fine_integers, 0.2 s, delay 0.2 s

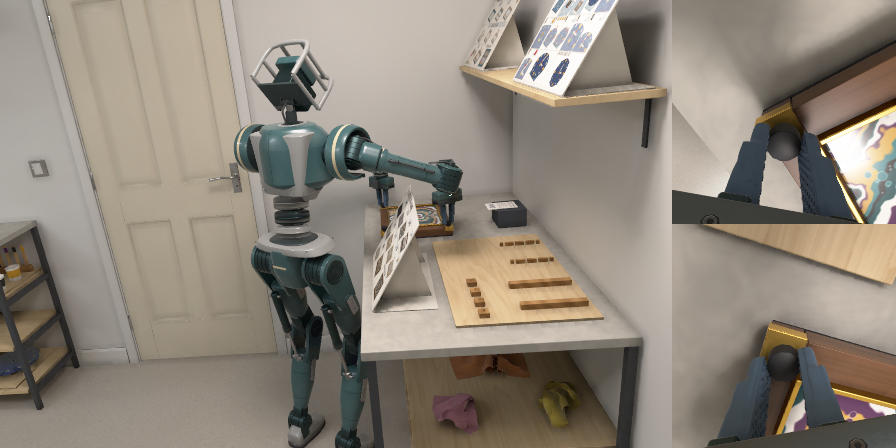R 465 -346 64, 0 0 -100, -89 46 0, 23. L 581 23 61, 0 0 -100, -16 -99 0, 24. Base. Camera -1311 -1219 770, 74 59 -33, 59 -80 -11
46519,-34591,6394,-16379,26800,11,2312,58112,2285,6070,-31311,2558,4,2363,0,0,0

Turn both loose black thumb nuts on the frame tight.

46513,-34705,6317,-21030,23335,24,3812,58113,2291,6074,-31246,-3195,0,3863,-1,1,-1
